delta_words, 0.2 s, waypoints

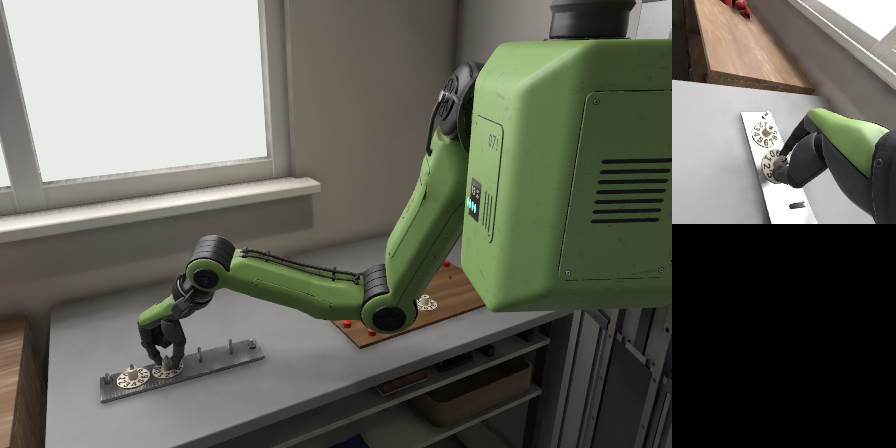R -300 509 718, 0 100 0, -93 0 36, 7, tips 15 31 124, 16 62 125, 7 44 74, -10 40 66. Base. Camera 538, 0 34 94, 100 1 0

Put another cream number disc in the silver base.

R right 0 close 5t499503500i500495500m500500500r500500500 B500500500
